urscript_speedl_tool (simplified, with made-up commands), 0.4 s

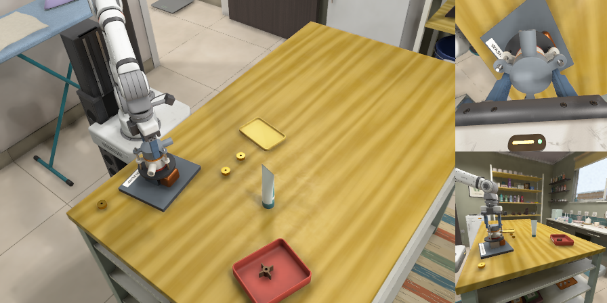R -295 876 929, 0 100 -1, 52 -1 -86, 64. Camera 1025, -5 70 71, 100 7 0

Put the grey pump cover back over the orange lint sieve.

speedl(in_tool([0.000, 0.000, 0.013, 0.00, 0.00, 0.00]), a=5)
rq_move(129)
